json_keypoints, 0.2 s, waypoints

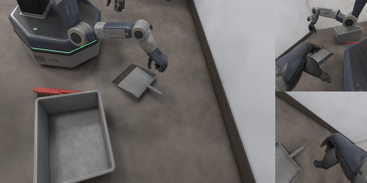R 590 -391 289, 6 -7 -100, 97 -25 8, 34, tips 15 12 125, 15 80 125, 6 44 74, -10 40 66, -22 39 60. L 321 52 319, -21 -47 -86, -50 80 -32, 96, tips 15 12 123, 21 -106 124, 4 -106 125, -13 -107 122, -28 -104 102. Camera 363 -951 921, 16 53 -83, 98 0 19
{"right": {"points": [582.0, -382.5, 408.4, 563.4, -384.7, 286.8, 615.8, -398.0, 291.2], "thumb": [15.5, 12.3, 124.6], "index": [15.4, 79.6, 125.4], "middle": [6.0, 43.5, 74.3], "ring": [-10.0, 40.3, 66.0], "little": [-21.5, 39.3, 59.8]}, "left": {"points": [345.9, 108.8, 421.4, 292.0, 98.5, 299.9, 350.5, 5.6, 337.2], "thumb": [15.0, 12.0, 123.1], "index": [21.1, -105.6, 124.2], "middle": [4.0, -106.2, 125.3], "ring": [-12.6, -106.9, 121.5], "little": [-28.1, -104.4, 102.2]}}

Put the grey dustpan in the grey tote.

{"right": {"points": [595.7, -358.9, 372.0, 572.3, -378.4, 253.4, 621.1, -377.9, 253.7], "thumb": [15.5, 15.3, 124.6], "index": [15.4, 77.6, 125.5], "ring": [-10.1, 39.7, 66.3], "little": [-21.5, 39.3, 59.0]}, "left": {"points": [346.4, 108.9, 421.0, 292.6, 98.6, 299.5, 351.0, 5.6, 337.0]}}
